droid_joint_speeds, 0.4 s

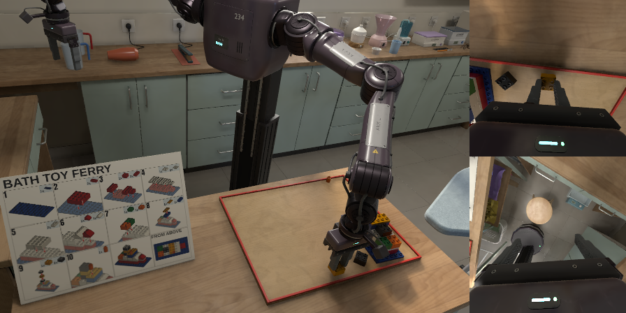R joints -33 140 25 90 -68 40 124, 513 -368 362, 0 0 -100, 0 -100 0, 110. L joints 56 76 -80 61 -65 4 -45, 397 608 57, 0 0 -100, 86 -52 0, 25. Torso joints 849. Base. Camera 1053 685 779, -68 -46 -57, -60 79 8

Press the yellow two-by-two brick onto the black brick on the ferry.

[0.00, 0.00, 0.00, 0.00, 0.00, 0.00, 0.00, 0.00, -0.10, 0.75, 0.03, 0.69, 0.03, 0.16, -0.07, 0.83, 0.000, 0.000, 0.000, 0.000]
